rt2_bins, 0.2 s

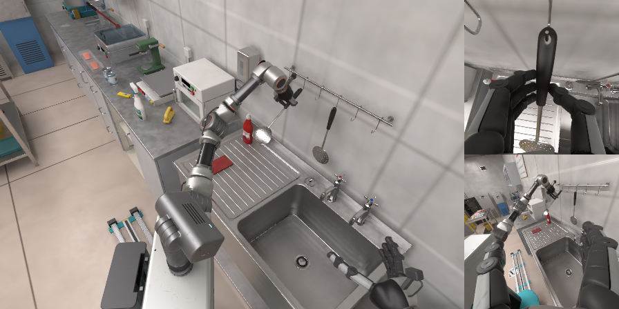R 504 -58 904, -18 97 -18, 98 16 -12, 126, tips 0 -75 145, 23 74 147, 0 74 147, -23 74 147. L 515 790 771, 44 42 -79, 61 -79 -9, 16, tips 0 19 145, 23 -16 147, 0 -15 147, -23 -14 147. Base. Camera 181 -361 1548, 3 72 -70, 100 -5 -1

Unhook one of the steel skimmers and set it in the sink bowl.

0 128 128 128 128 128 128 0 128 128 128 128 128 128 128 128 128 128 128 128 126 126 135 116 146 127 253 128 128 128 128 128 128 128 128 128 128 128 128 128 128 128
